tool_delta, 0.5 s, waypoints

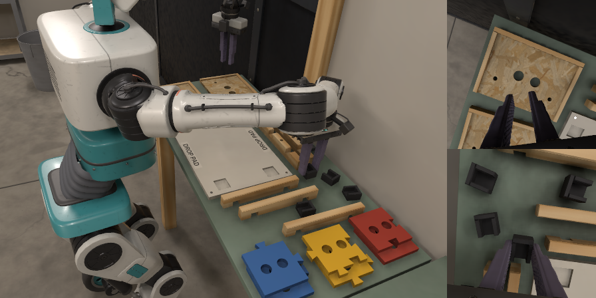R 285 675 816, 0 100 1, -92 0 -39, 33. L 45 577 1341, 0 100 0, 81 0 -59, 26. Base. Camera 707, 3 60 80, 100 -5 0

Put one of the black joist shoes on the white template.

R463560480499501500468 L500499500500500500499 B500500500
